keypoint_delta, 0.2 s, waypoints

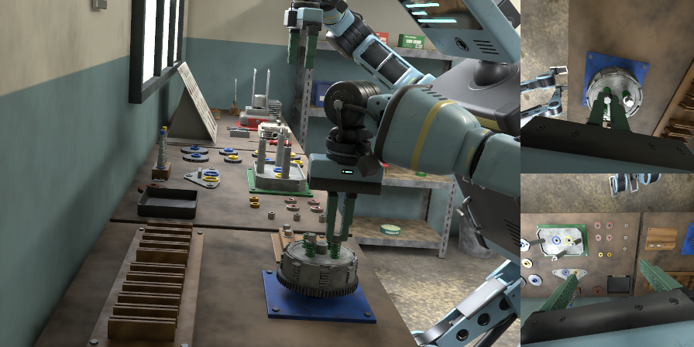R 101 72 1440, 0 100 0, 27 0 -96, 110. L 149 309 916, 0 100 2, -100 0 -1, 12. Base. Camera 434, 2 24 97, 100 -8 0

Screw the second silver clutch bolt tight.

R500500500 L501500501512499508484500489 B500500500
